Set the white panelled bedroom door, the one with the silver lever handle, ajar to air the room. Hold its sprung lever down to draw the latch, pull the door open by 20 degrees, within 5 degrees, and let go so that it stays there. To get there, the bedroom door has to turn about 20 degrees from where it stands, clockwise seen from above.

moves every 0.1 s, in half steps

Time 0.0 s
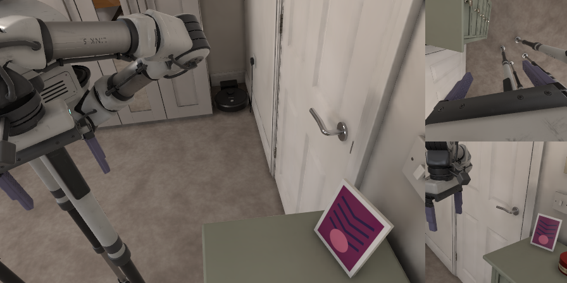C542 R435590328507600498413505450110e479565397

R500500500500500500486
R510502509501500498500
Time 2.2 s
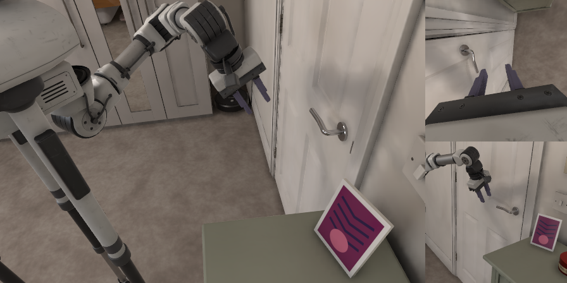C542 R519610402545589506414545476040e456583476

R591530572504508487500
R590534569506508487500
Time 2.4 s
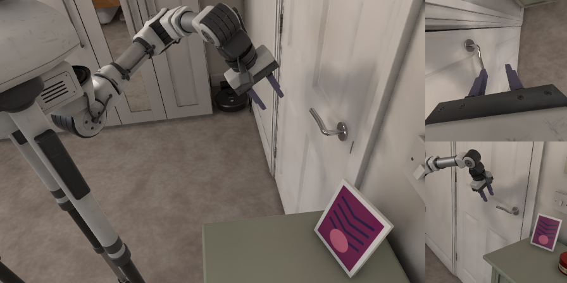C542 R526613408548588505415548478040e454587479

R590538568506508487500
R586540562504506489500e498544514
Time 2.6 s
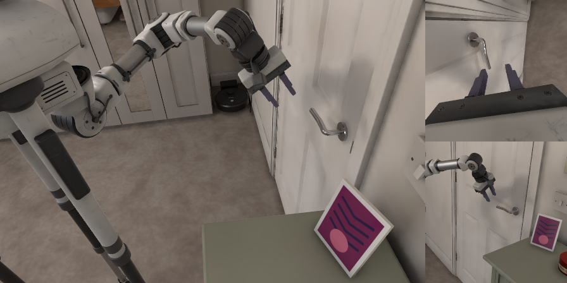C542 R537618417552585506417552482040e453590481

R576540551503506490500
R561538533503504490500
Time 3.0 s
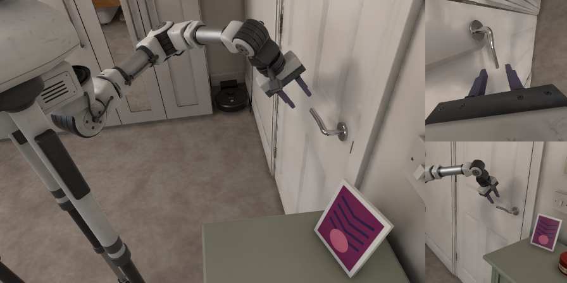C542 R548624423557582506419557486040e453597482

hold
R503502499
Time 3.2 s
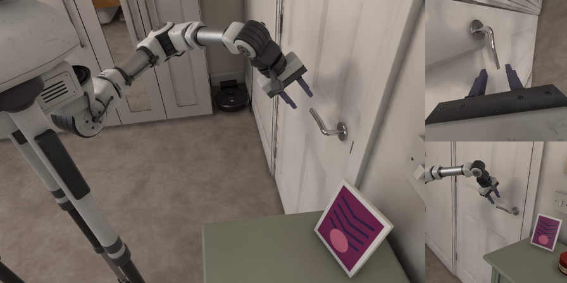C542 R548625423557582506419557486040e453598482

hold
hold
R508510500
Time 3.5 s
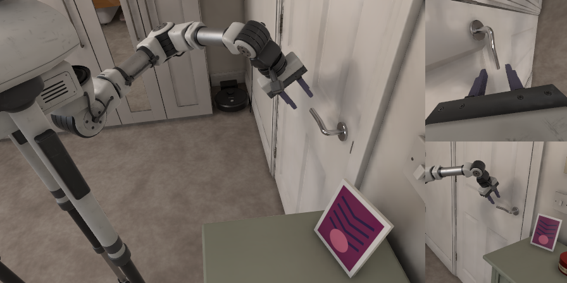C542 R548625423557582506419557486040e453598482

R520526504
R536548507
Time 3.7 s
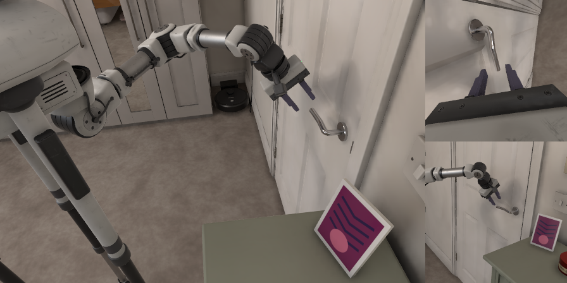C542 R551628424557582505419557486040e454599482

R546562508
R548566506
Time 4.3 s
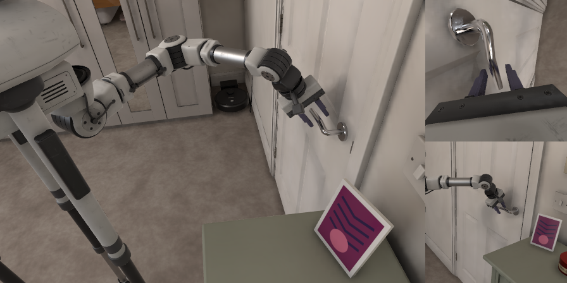C542 R563644425557582505419557486040e460607478

hold
R500500500
R500500500500500500460
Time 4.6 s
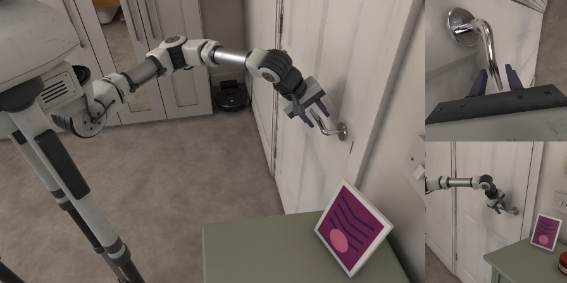C542 R563644425557582505419557486040e460608478

hold
hold
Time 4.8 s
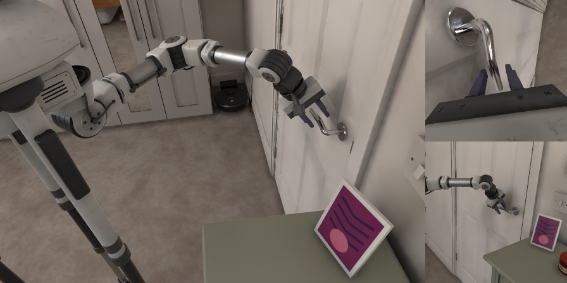C542 R563644425557582505419557486040e460608478

hold
hold
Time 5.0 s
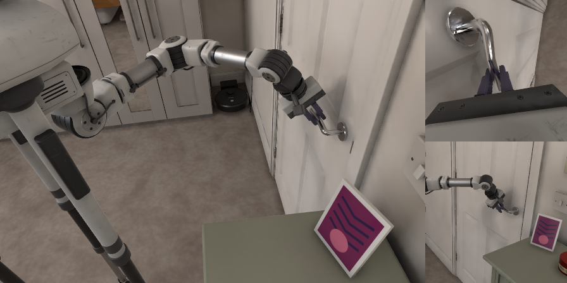C542 R563644425557582505419557486016e460608478

hold
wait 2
R501506498492500500500
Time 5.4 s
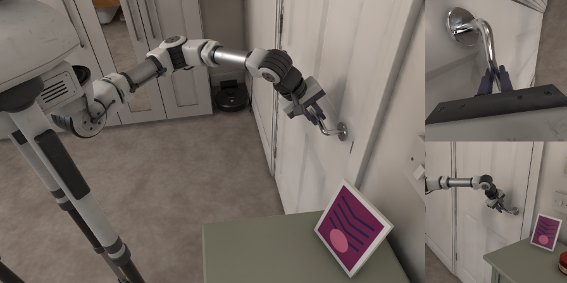C542 R563644425557582505419557486016e460608478

R501514496482500499500
R502522494471500497500
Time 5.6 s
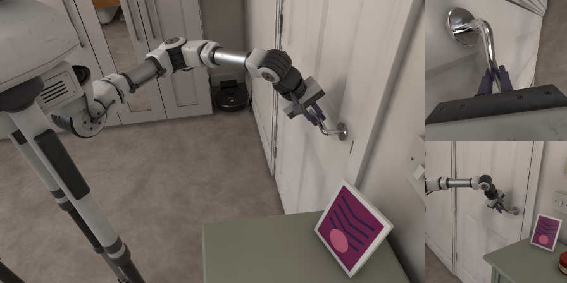C542 R563645425557582503419557484016e459610479

R501528490465500498500
R502530488461498496500
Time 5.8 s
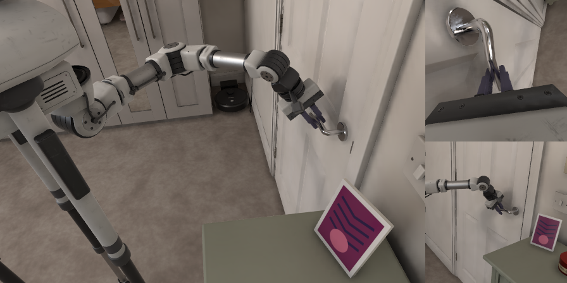C542 R563648424558581492420555477016e457615481

R502532486461498498500e476572509
R501532484463498499500
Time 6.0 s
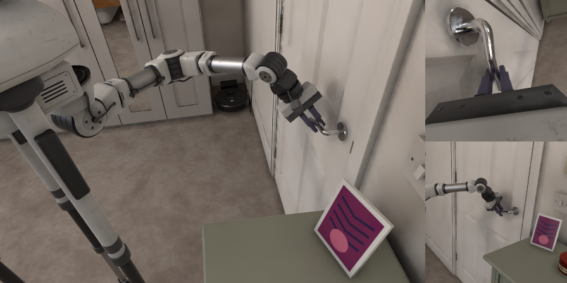C542 R563650423559578481420552469016e454622482

R501532482463500499500
R501530482465500498500
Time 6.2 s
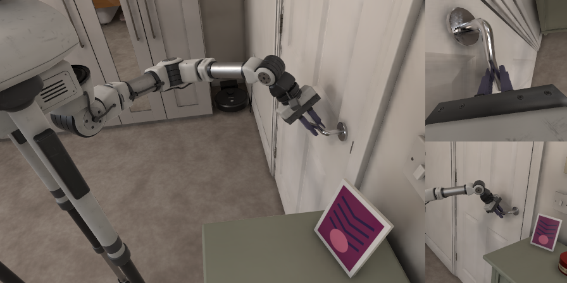C542 R563652421560575471421548463016e452628482

R501528482471498499500
R502522486479498500500
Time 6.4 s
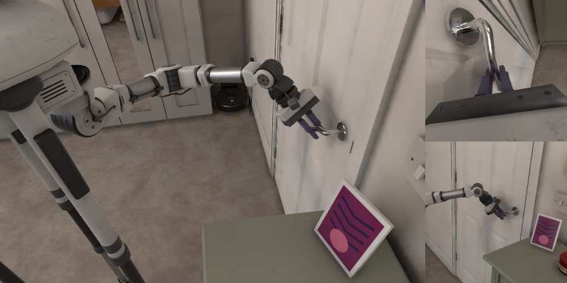C542 R563654420560570463421545458016e450634482

R500518487485500500500
R490516493
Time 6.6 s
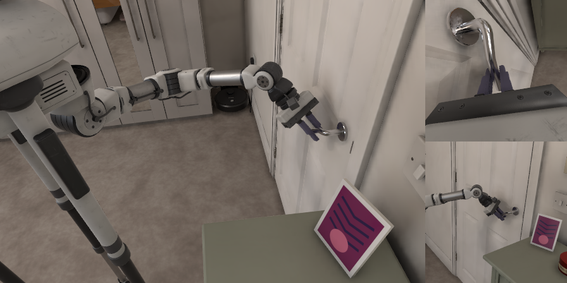C542 R563655419561568459422543455016e449636482

R478512495497504501500
R459512496499506502500
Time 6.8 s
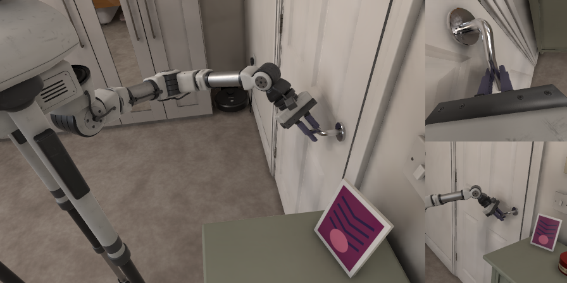C542 R561655419560567457421543455016e448637482

R444512497499510502500
R431512500499512502500
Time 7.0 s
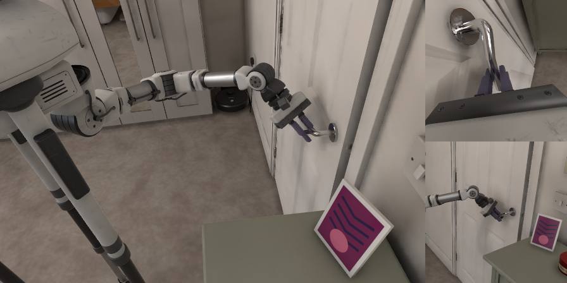C542 R556655418559567455420543458016e444639484

R424512502501514503500
R422512503501514503500
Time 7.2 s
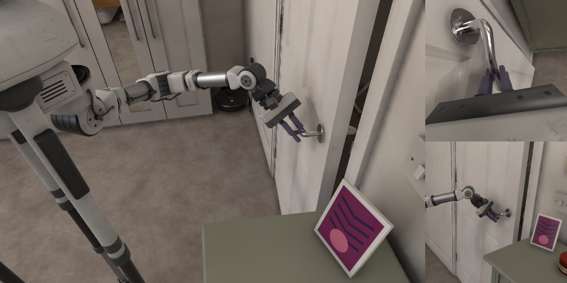C542 R549655419557567453418543462016e438640487

R421512505501514504500
R422512507501514504500
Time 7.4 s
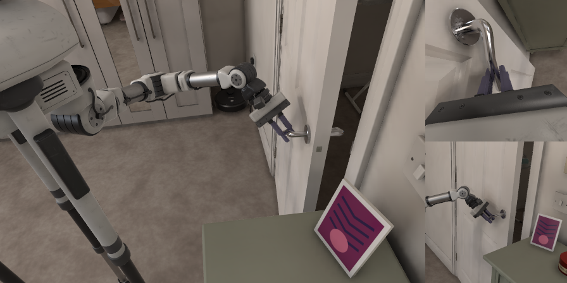C542 R542655419556567451417543465016e432641489

R424512510501514504500
R423512512501514504500e438522510
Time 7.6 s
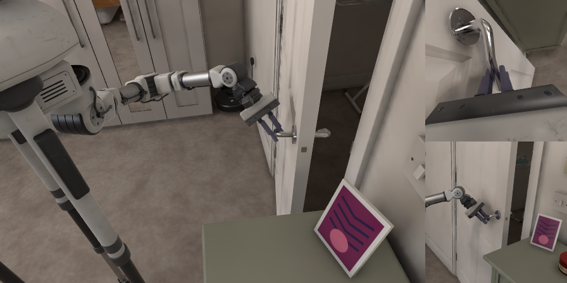C542 R533655421552567447415543470016e426643490

R423512514501514504500
R422512516501514504500
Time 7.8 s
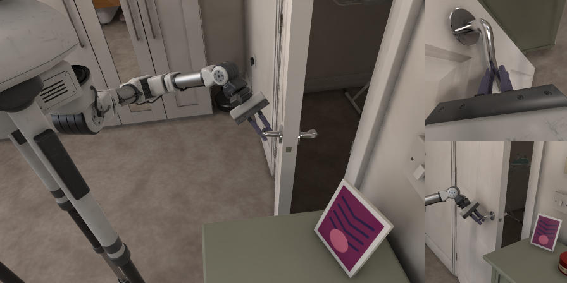C542 R525655422550567445413543475016e419645491

R426512517501512504500
R435512515501512504500
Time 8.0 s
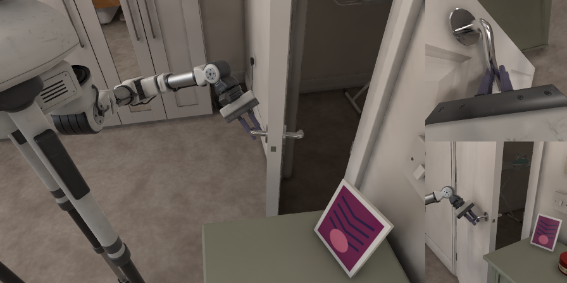C542 R517655424547567442412543479016e412646492

R449510516503508503500
R466506515510506501500
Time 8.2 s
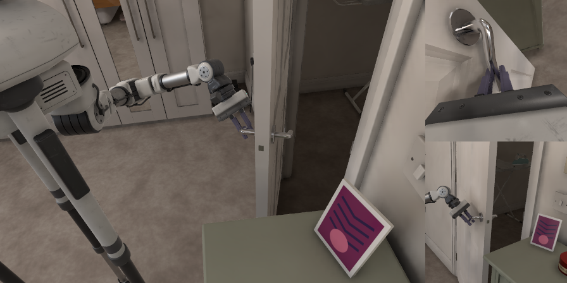C542 R511655426545567441412543483016e407647492

R480502517517504499500
R495494517526500496500
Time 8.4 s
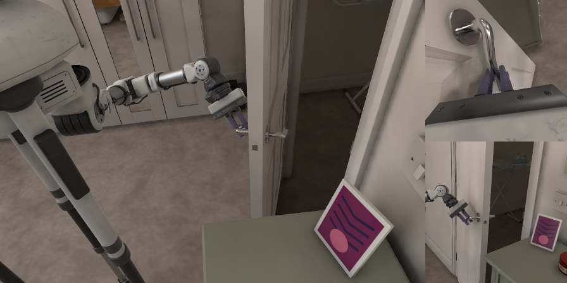C542 R509654427544569443412545485016e405645493

R502490520533500494500
R507484519538498493500
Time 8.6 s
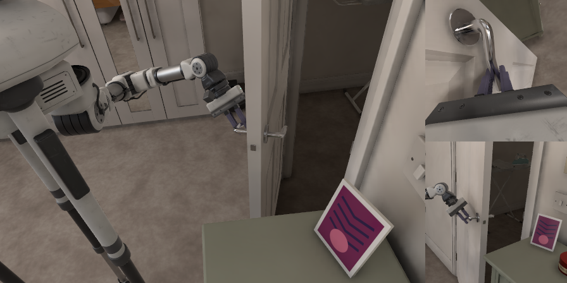C542 R509653428546573449413548490016e406640494

R505482518536498492500
R505480516536498492500
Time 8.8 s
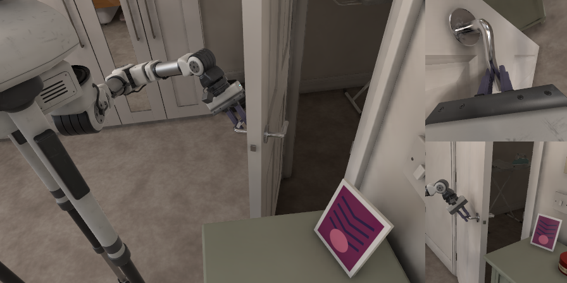C542 R510650430550578462415553498016e408634496

R504478516536498492500
R504478514533498494500
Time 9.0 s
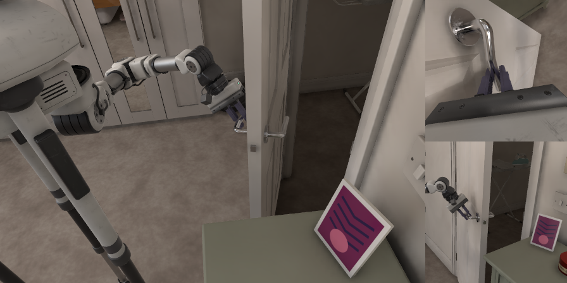C542 R510647432553580472417556505016e409628497

R503482511527500494500
R501486509520500498500
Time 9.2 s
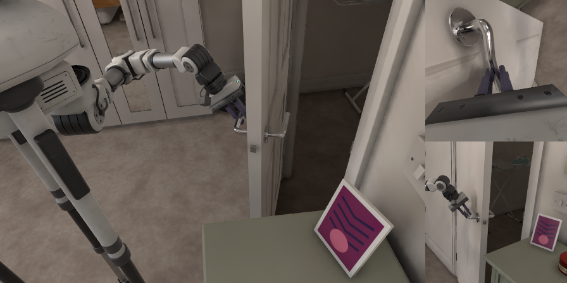C542 R510646432555581479419557510016e411623498

R502490507513500498500
hold
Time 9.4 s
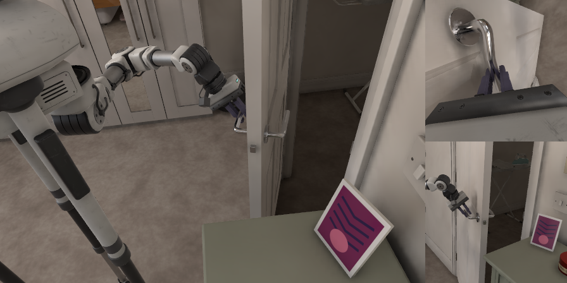C542 R510645433556582484419558514016e412621498

hold
R500500500500500500500
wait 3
R500500500500500500524
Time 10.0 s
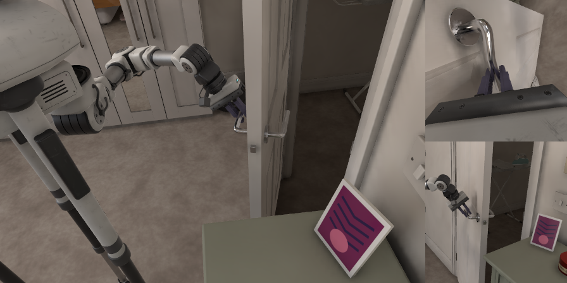C542 R510645433556582484419558514016e412621498

hold
hold
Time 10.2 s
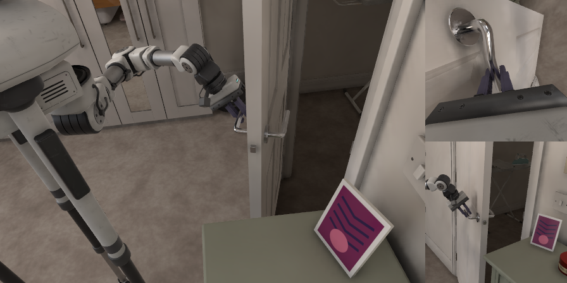C542 R510644433556582484419558514024e412621498

hold
hold
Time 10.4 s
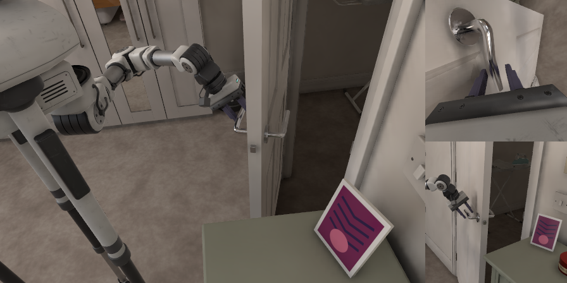C542 R510644433556582484419558514040e412621498

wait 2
R492488504502500501500
R484472510
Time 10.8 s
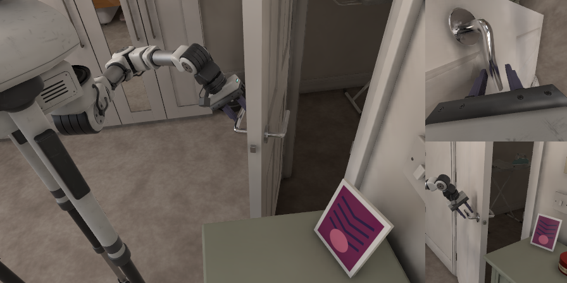C542 R510644433555582485419557514040e412620498

R469450513
R456434514
